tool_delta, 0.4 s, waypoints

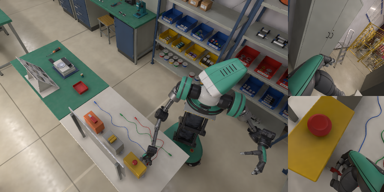R 110 1521 407, 30 81 -50, -57 58 59, 2, tips 18 34 106, 19 56 108, 6 46 63, -10 43 56, -22 42 51. L 674 1074 301, -87 41 -27, -33 -9 94, 96, tips 15 12 123, 21 -106 124, 4 -106 125, -13 -107 122, -28 -104 102. Base. Camera 1566, 4 81 58, 100 -5 0

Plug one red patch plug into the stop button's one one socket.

R506506498500501497498t501508496i502490494m500499500r500500500l501498501 L499500500
